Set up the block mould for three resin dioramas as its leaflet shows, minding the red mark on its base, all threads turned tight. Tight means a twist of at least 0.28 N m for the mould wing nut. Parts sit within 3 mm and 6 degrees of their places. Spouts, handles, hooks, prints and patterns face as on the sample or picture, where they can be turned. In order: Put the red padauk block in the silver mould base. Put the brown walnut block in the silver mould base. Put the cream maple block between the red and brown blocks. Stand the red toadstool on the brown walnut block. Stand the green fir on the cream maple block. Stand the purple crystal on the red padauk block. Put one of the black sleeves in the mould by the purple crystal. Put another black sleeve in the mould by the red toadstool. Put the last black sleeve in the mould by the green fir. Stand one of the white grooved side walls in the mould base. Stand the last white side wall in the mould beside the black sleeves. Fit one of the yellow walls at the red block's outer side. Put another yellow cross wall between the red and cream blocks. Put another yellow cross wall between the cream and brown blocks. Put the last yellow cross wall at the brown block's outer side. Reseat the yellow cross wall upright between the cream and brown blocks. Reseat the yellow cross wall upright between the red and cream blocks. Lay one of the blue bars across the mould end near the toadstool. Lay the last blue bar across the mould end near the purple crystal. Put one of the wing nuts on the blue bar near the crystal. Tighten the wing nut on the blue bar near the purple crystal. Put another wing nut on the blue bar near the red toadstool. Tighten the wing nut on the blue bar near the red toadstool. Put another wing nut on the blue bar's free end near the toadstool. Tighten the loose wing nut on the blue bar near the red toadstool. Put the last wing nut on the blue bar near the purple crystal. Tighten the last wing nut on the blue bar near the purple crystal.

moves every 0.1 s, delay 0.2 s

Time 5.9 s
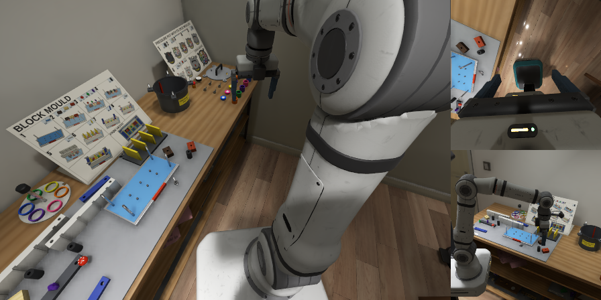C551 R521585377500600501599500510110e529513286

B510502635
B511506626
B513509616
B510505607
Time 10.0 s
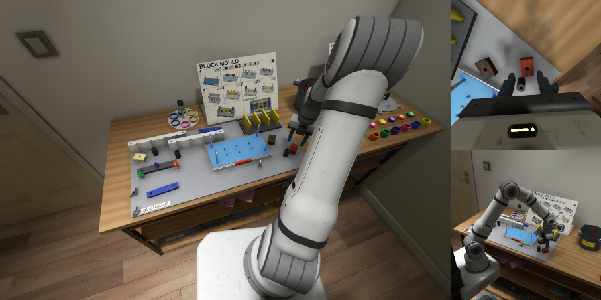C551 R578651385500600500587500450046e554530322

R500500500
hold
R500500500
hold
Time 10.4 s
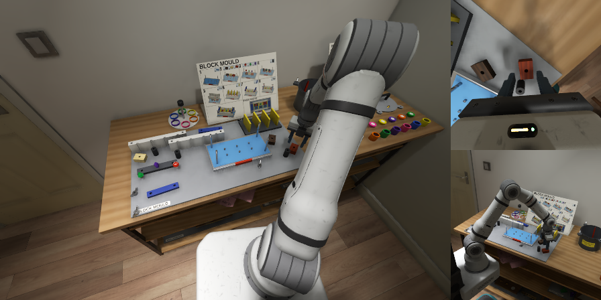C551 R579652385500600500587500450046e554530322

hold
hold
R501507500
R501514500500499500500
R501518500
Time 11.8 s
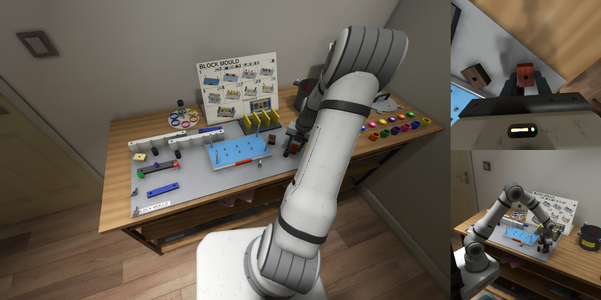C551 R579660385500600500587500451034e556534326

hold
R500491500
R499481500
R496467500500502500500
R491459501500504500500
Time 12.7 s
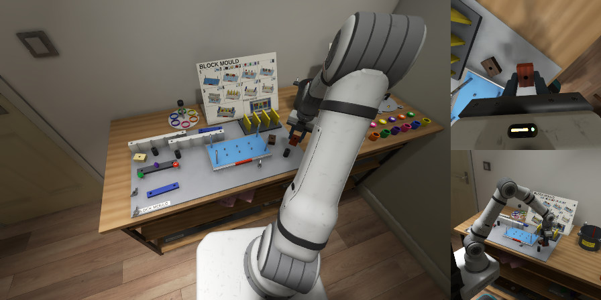C551 R573641386500600500582500443033e548525316

R452475506500519501500
R452482506499520500500
R451492506499520500500
R451502506500520501500
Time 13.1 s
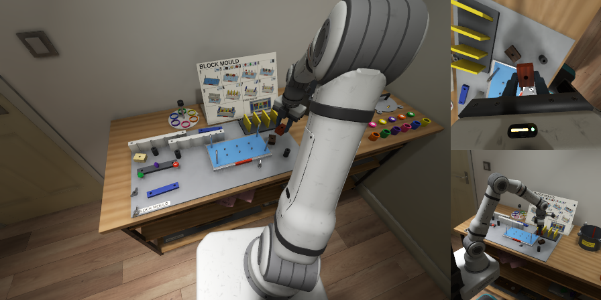C551 R553629388500600500564500423033e539521311

R453510506501519501500
R457517505500518500500
R470530503500513500500
R484541502500507500500
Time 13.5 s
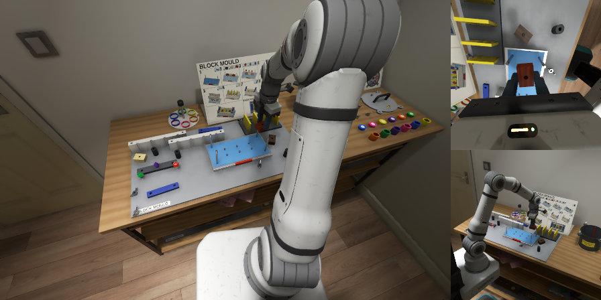C551 R533630391500600500540500408033e532522314

R495540501
R499531500
R500519499
R500511499
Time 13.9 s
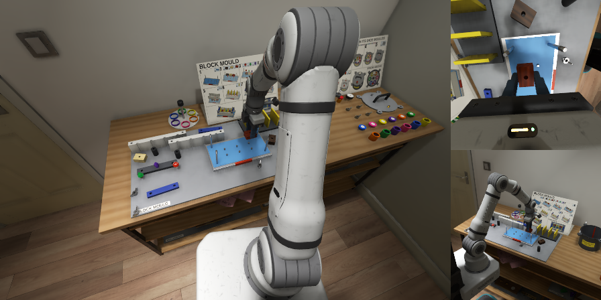C551 R527644392501600499531499405033e530526321

R500506500
hold
R501501500
hold
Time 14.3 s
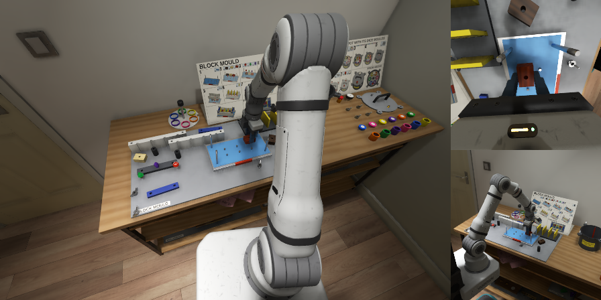C551 R527651392500600500531500405033e530529324

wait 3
R500501499
R500503499500501501500
R500505499
R500505499
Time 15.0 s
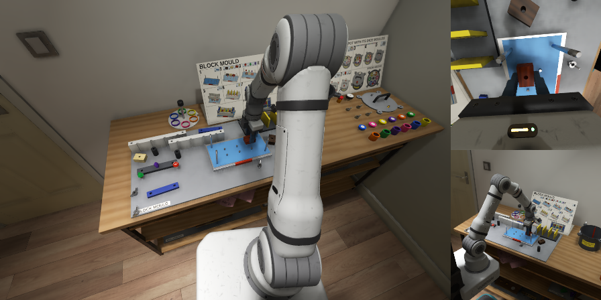C551 R527651392500600500531500405033e530529325

R500505499
R500505500
R500505500
R500504500
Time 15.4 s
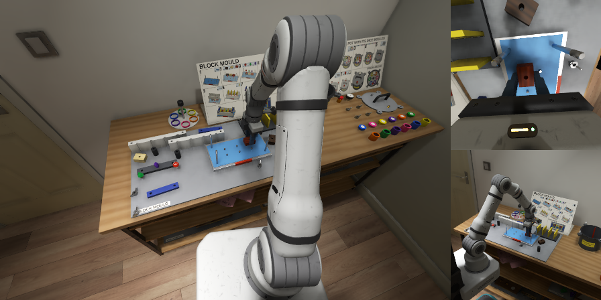C551 R527653391499600500530500405033e530529325

R500504500
hold
hold
R500501500501500500510
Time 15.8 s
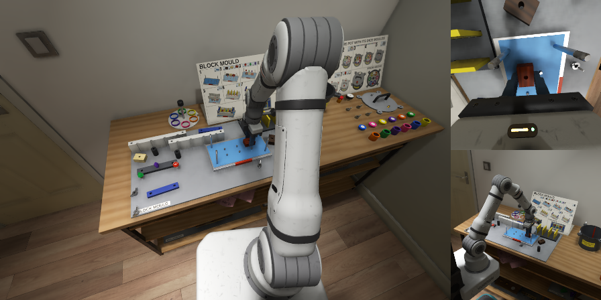C551 R527655391500600500530500405033e530530327

R500501500501500500507
hold
hold
hold
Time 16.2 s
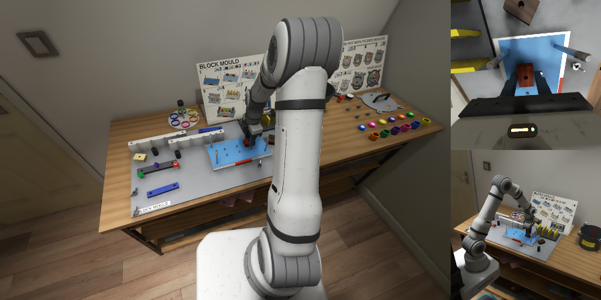C551 R527655391499600501530501405043e530530327

hold
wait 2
R500492500
R500483500
R500471500
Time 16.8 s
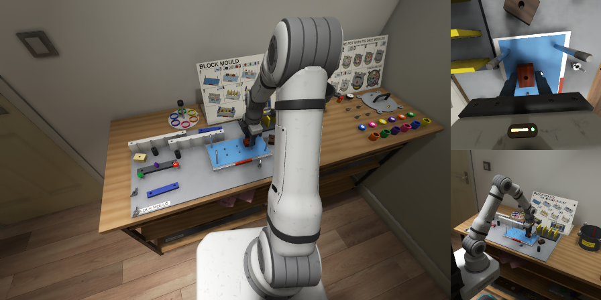C551 R527655391500600500530501405040e530530326

R501463500499500500520
R506458502500503500500
R513460504500508500500
R522473507500513500500
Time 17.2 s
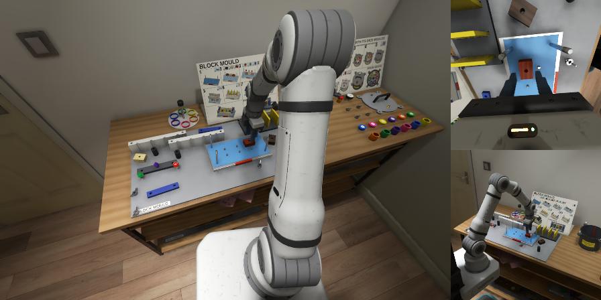C551 R527642392500600500530500405040e531525318

R529488508499516500500
R532498509499518500500
R533500509500518500500
R533501509500518499500
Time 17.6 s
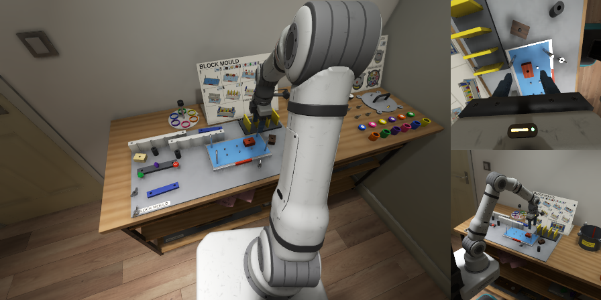C551 R537633394499600500511500401060e535524317

R532503509500518499500
R529515509500517500500
R524528507500514500500
R515539504500508499500
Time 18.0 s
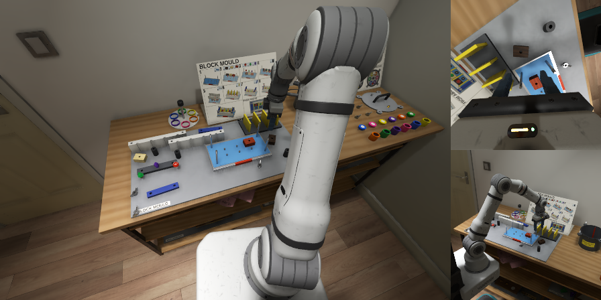C551 R551634398500600500484500401060e541527321

R506541501500503499500
R501534500
R500523500
R499511499
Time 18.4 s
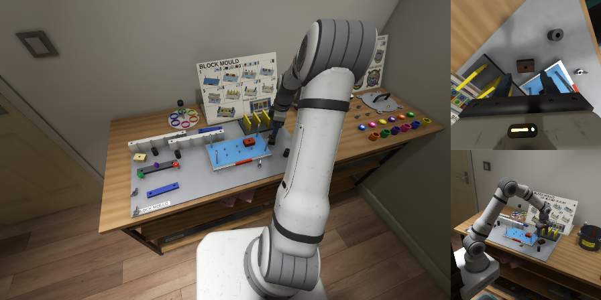C551 R556650399500600499474499403060e544533329

hold
hold
hold
hold
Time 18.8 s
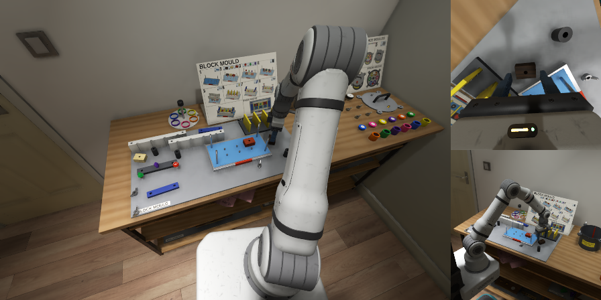C551 R556654400500600500474500403060e544534331

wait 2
R501506500
R501512500
R500515500
R500513500
R500508500
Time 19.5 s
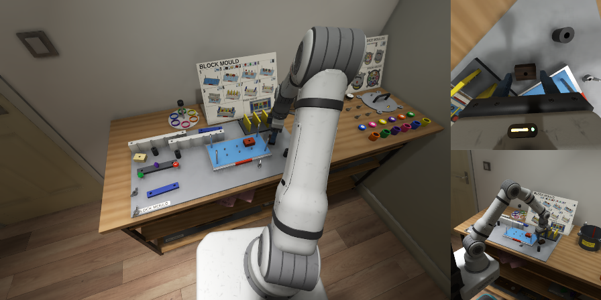C551 R556657399500600500474500403060e544536333

hold
hold
R500499500500500500481
R500500500
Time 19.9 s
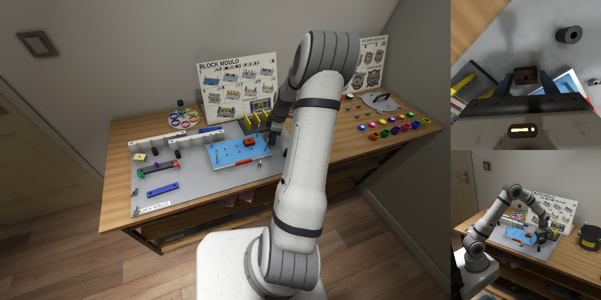C551 R556660400500600500474500403060e544537334

hold
hold
hold
hold
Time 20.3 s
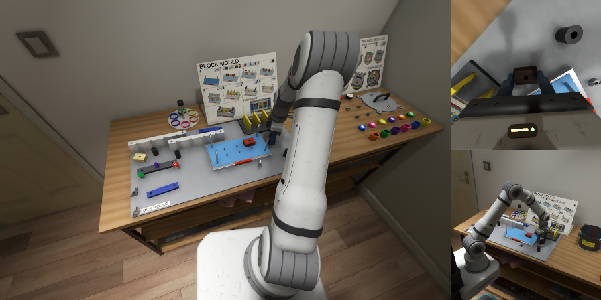C551 R556660400500600500474500403048e544537334

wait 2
R500491500
R500481500
R500467500
R500458500
R499453500500499500500
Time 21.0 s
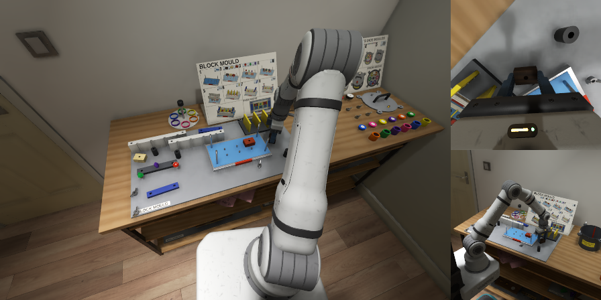C551 R556655400500600500474500403048e544534330

R496454499500495500500
R485459495500484500500
R473467492500472500500
R463480489500461500500
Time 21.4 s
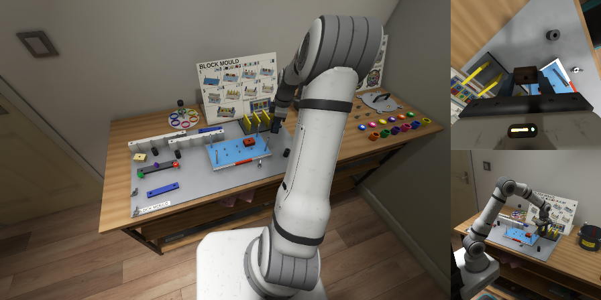C551 R555636399500600500479500402048e541527321

R458493487500455501500
R456502486500453501500
R456506486500453500500
R456512487500453500500
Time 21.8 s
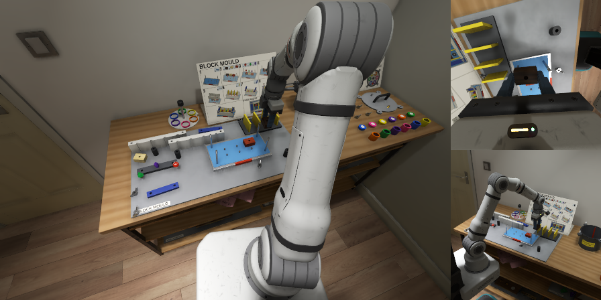C551 R539629394500600500536500407048e534523314

R456518487499453500500
R456521487499453501500
R456522486500453501500
R457523486500453501500
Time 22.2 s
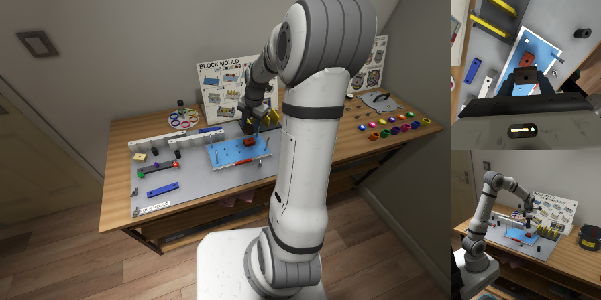C551 R522634390501600500583500444048e528522314

R459523487500456500500
R468523490500466500500
R479521493500477501500
R490515497500488501500
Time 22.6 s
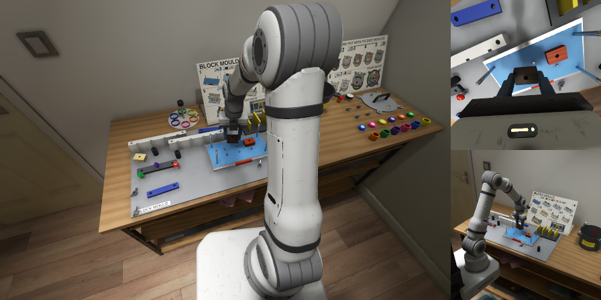C551 R502645384501600500599499514048e519525317

R496510499500495500500
R499505500
R500503499
hold
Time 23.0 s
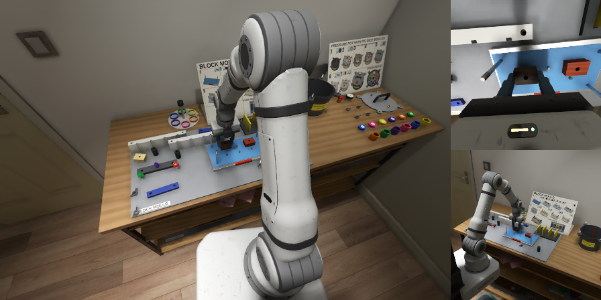C551 R498651383500600500595500530048e517527319

hold
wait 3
R500501500
R499503501
R498505501
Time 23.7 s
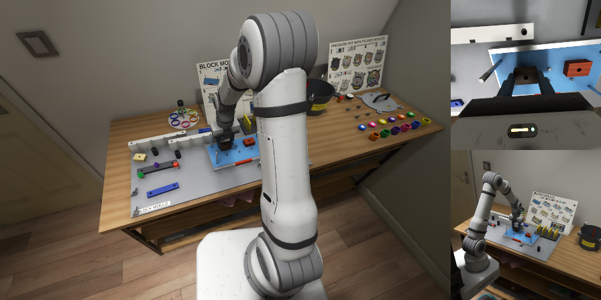C551 R498652383500600500595500530048e517527320

R499505500
R500504500
R500504500
R500504500
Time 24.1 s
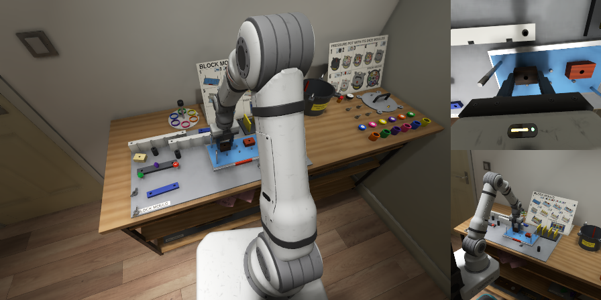C551 R498654383500600500595500530048e516528321

R500504500
R500503500
R500502500
hold
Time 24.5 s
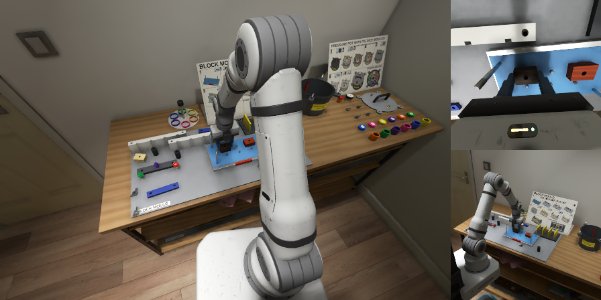C551 R498655383500600500595500530048e516529322

hold
R500501500500500500510
R500501500500500500507
hold
hold
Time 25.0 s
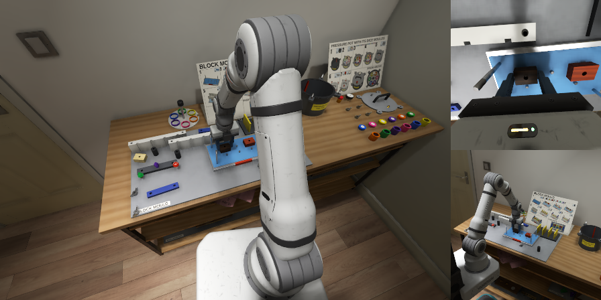C551 R498656383501600500595499530055e516529322

hold
hold
R500491500
R500481500
R500468499
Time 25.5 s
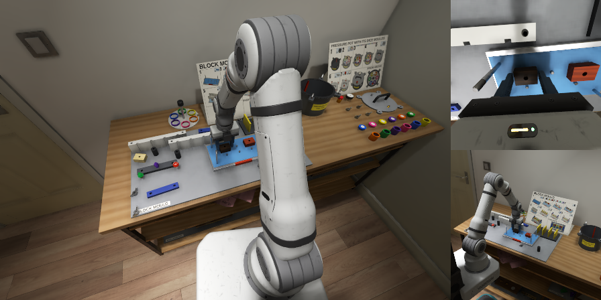C551 R498655383500600500595500530055e516528322

R499459499500499500486
R492455499500497500500
R482459499500494500500
R466474497500488500500
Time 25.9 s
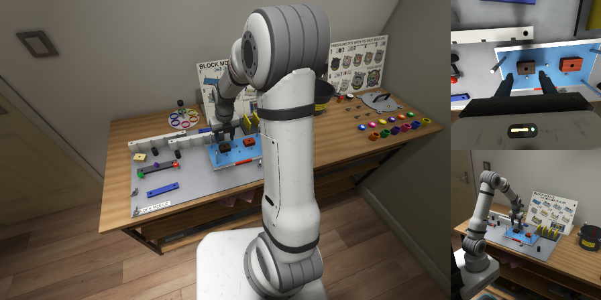C551 R497641383500600500595499531054e518524315

R453490495500483500500
R446501494499481500500
R445504494499480500500
R446506494500480501500
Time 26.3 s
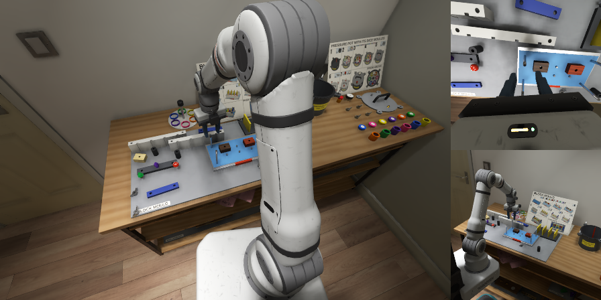C551 R479632381501600500586499551041e512523310

R446507493500480501500
R445508493500480501500
R445508494500481501500
R445508494500481501500
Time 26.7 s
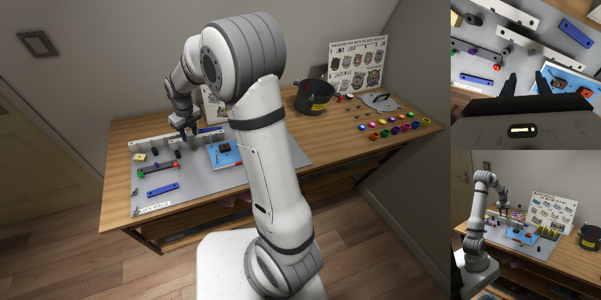C551 R456635378500600500567500574041e501528313

R446508494500480500500
R446508494500480500500
R445508494500481501500
R445508494500481501500
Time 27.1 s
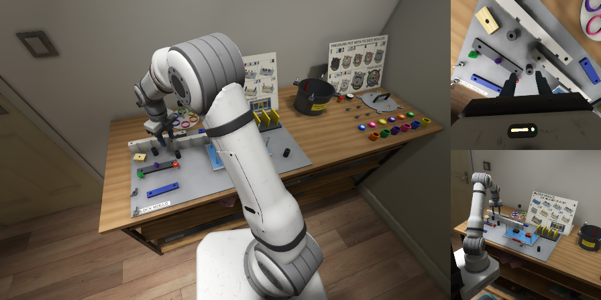C551 R433638376501600500543500590041e488535316

R446509494500481501500
R451517494500482501500
R459524495500485501500
R474525497500491500500
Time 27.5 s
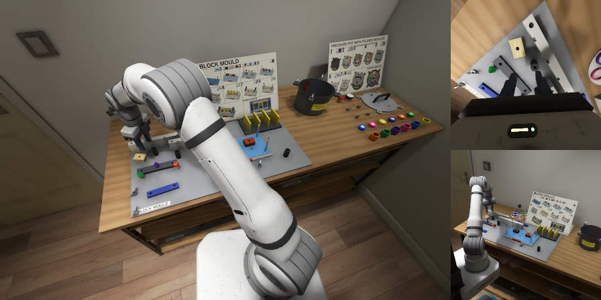C551 R410643373500600500517500598041e475546318

R489521499500496500500
R498511500
hold
R500500500
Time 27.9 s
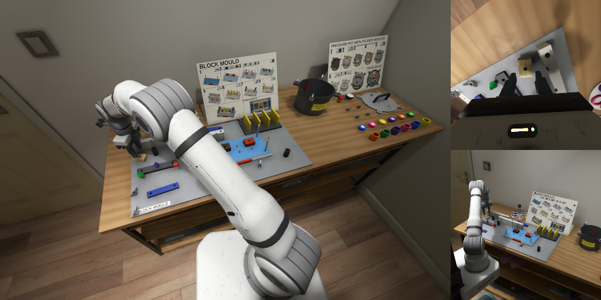C551 R403651373500600500508500600041e468554320

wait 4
R499507499
R497514499
R498519499
R499517500
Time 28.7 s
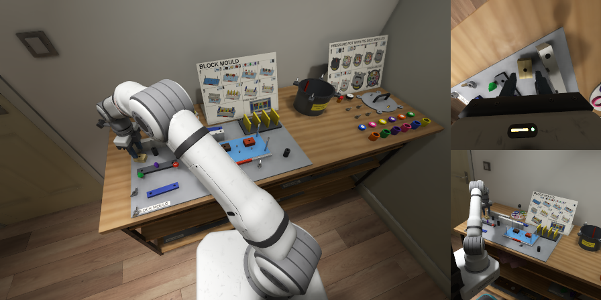C551 R403652373500600500509500600041e468554320

R501511499
R500504500
hold
R500499500500501500486
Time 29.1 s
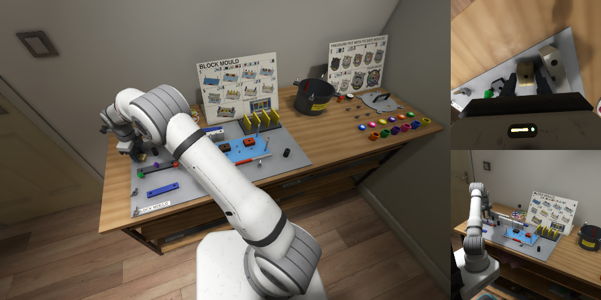C551 R403659372500600500509500600041e467557321

hold
hold
hold
hold
